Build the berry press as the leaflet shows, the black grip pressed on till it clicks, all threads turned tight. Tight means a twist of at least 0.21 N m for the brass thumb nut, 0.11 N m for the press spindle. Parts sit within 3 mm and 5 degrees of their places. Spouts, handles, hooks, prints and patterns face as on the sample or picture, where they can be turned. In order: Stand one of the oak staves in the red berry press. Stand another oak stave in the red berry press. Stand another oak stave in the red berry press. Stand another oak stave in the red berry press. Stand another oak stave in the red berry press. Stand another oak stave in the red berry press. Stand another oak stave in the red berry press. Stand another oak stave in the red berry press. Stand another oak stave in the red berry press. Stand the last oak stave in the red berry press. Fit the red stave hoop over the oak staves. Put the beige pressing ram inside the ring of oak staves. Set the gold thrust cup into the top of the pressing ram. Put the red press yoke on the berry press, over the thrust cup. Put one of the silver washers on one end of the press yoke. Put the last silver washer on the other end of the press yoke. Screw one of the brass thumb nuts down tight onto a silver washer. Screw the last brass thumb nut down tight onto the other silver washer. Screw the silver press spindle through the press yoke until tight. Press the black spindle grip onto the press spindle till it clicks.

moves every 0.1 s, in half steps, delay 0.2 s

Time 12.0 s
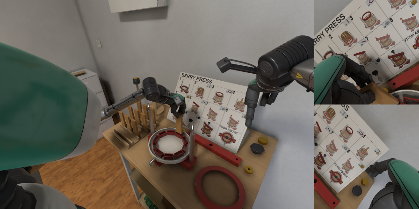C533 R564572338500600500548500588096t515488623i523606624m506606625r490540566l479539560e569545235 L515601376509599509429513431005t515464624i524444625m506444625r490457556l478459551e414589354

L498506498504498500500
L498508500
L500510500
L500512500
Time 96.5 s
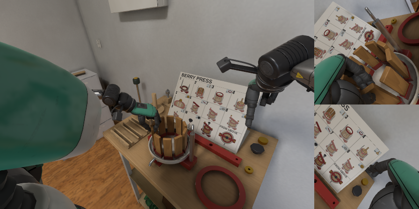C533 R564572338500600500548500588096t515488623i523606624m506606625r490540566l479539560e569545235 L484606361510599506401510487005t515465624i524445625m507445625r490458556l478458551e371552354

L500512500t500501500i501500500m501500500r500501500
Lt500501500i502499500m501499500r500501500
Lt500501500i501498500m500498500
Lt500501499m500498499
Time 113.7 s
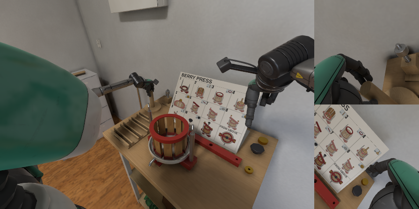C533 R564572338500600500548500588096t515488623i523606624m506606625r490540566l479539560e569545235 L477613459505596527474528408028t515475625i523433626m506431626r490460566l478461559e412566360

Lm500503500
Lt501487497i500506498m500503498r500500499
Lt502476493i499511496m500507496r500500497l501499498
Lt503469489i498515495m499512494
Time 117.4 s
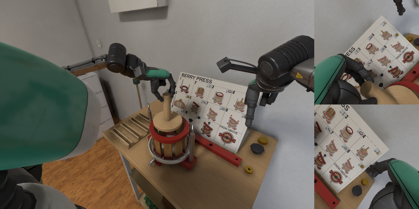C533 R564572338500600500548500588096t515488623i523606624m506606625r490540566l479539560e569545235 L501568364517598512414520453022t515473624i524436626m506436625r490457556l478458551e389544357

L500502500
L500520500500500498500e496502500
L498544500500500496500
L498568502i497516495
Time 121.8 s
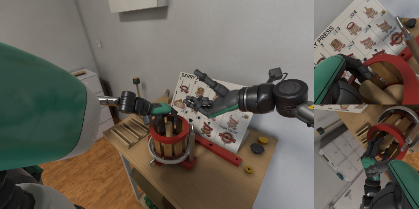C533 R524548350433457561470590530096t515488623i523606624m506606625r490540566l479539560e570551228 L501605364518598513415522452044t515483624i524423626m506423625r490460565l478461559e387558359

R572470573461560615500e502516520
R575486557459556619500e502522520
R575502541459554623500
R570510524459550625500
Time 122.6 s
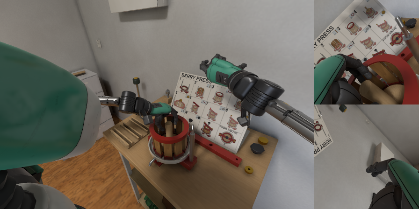C533 R556546369556508583418488556096t515488623i523606624m506606625r490540566l479539560e571557236 L501605364518598513415522452044t515483624i524423626m506423625r490460565l478461559e387558359

R517504465480542613500e501512510
R512512461479542604500e501512510
R512522459478542592500e499506512
R514534459475542578500e499506512
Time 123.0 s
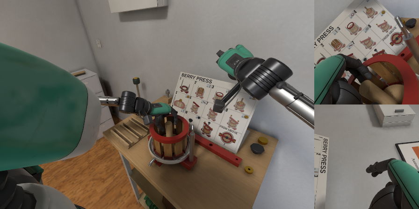C533 R560550360545568558473448581096t515488623i523606624m506606625r490540566l479539560e571559238 L501605364518598513415522452044t515483624i524423626m506423625r490460565l478461559e387558359

R518544459472540564500e499506512
R520550460469538551500e501512510
R520550460468536541500e501510510
R518548459467530533500e499504514
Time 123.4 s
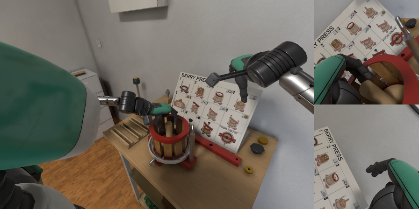C533 R562560351522592533518463591096t515488623i523606624m506606625r490540566l479539560e571561239 L501605364518598513415522452044t515483624i524423626m506423625r490460565l478461559e387558359

R514540461469526527500e499504512
R507534465474524524500e499504510
R505530468476520520500e499506510
R504520474481516514500e499504508
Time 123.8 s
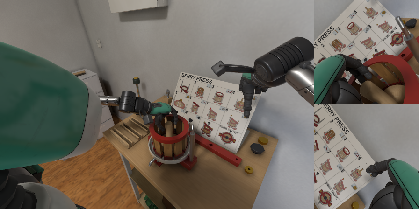C533 R564568343509599513538485591096t515488623i523606624m506606625r490540566l479539560e571562241 L501605364518598513415522452044t515483624i524423626m506423625r490460565l478461559e387558359

R502516478485512511500
R501512484489508509500
R501504490493504505500
R500502496
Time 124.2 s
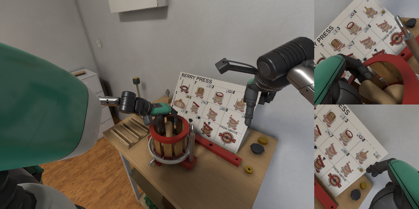C533 R565572338500600501548499588096t515488623i523606624m506606625r490540566l479539560e571563242 L501605364518598513415522452044t515483624i524423626m506423625r490460565l478461559e387558359

hold
hold
R514492505502504500500t500505501i500492501m500495500 L500484500
R531490513502506502500t500510501i500486501m500489500 L496468500
R554512523506510505500t500511501i500486500m500488500 L480464504498500502500
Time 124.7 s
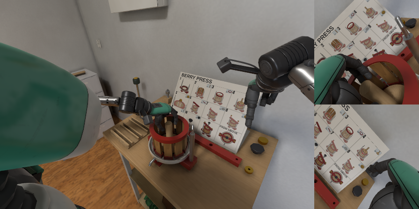C533 R565572338500600500548500588096t515488623i523605624m506606625r490540566l479539560e571563243 L501605364518598513415522452044t515483624i524423626m506423625r490460565l478461559e387558359

R569542532507514507500t500513500i501489500m500488500 L459472510498502504500
R575568535507520509500t500512500i501488500m500488500 L434476518497502506500e437488482
R571580537509522509500t500512500i500494500m500488500 L414474522495500510500e424488475
R567586538511524509500t500506500i500495500m500494500 L401476527493500511500e419488467
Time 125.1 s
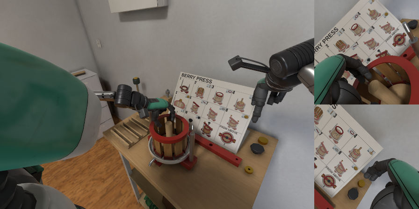C533 R576577343496600504555499584071t515503624i524587625m506591625r490540566l479539560e570565244 L496598366517598512414520453044t515483624i524423626m506423625r490460565l478461559e379556357

R567588538511524509500t500504500i500497500m500495500 L399476529493500511500
R567586538513524509500t500499500i500499500m501500500 L401478529493500511500
R567592538511524511500t500512499i499494500m500494499r500500498l500500499 L401484529493500513500
R567588540513524511500t500502500i500499500m500498500r499500500l499500500 L402488535493500513500
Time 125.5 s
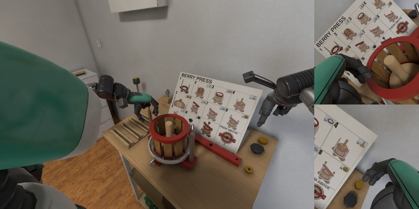C533 R591596352489599513569498572054t515511624i524580625m506581625r490540566l479539560e570571246 L473593372509599507413511451044t515483624i524423626m506423625r490460565l478461559e363555350

R566588542511524509500t500507500i500496500m500495500r499500500l500500499 L406492540493500511500
R564588542511524509500t500497500i500502500m500501500r500500501l500500501 L418504537495500510500
R562586542511522509500m500501500 L435516530495500508500
R555580535509518507500i500502500 L458522520497500506500
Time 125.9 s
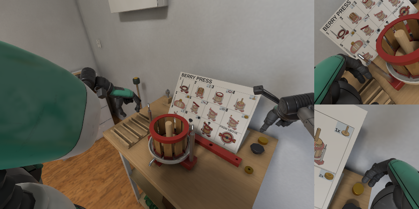C533 R605614361484596522580499560045t515517624i524577625m506577625r490540566l478539559e567578254 L455592379502600503413503451044t515483624i524423626m506423625r490460565l478461559e352557342

R543572530508514505500 L477520510
R528552519504510502500 L490512503500500502500
R515534509504506500500
R506516505502504498500
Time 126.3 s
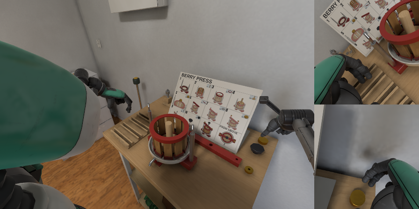C533 R614629367482594528586501552049t515515624i524579625m506579625r490540566l478539560e562582265 L448596382499600501413500451044t515483624i524423626m506423625r490460565l478461559e349559340

hold
hold
hold
hold
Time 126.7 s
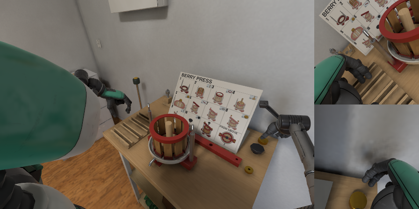C533 R615631367484594529587500550050t515514624i524579625m506579625r490540566l478539560e561583266 L448596382499600501413500451044t515483624i524423626m506423625r490460565l478461559e349559340

R502514502
R504528504
R502542504
R502544502t500503500i500497500m500497500
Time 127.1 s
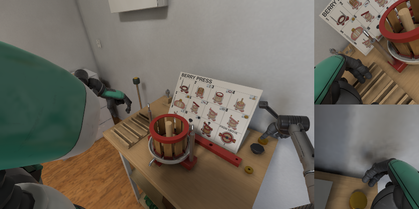C533 R615634368484594529586500550050t515514624i524579625m506579625r490540566l478539560e560583267 L448596382499600501413500451044t515483624i524423626m506423625r490460565l478461559e349559340

R500538502t500505500i500495500m500495500
R500526500t500505500i500495500m500495500e500504504
Rt500504500i500495500m500495500e502500498
R500504498t500500501i500495500m500495500
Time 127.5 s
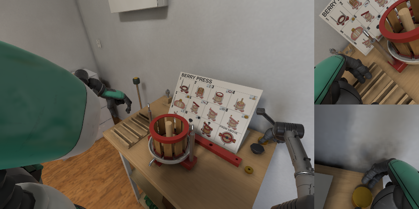C533 R615641368483594529586500550041t515518624i524575625m506575625r490540566l478539560e558586269 L448596382499600501413500451044t515483624i524423626m506423625r490460565l478461559e349559340

Rt500498500i500495500
Ri500495500m500495500
R500504498500500502500i500497500
Ri500501500m500496500
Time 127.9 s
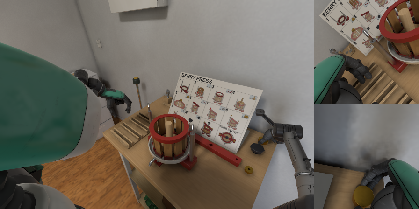C533 R615641368484594529586499550037t515517624i524569626m506571625r490540566l478539560e559585269 L448596382499600501413500451044t515483624i524423626m506423625r490460565l478461559e349559340

Rm500496500
Ri500501500m500496500
Rt500505500i500497500m500499500
Rt501513499i499493499m499496499r500500498l501500498
Rt501520496i499490497m499493497r500500497
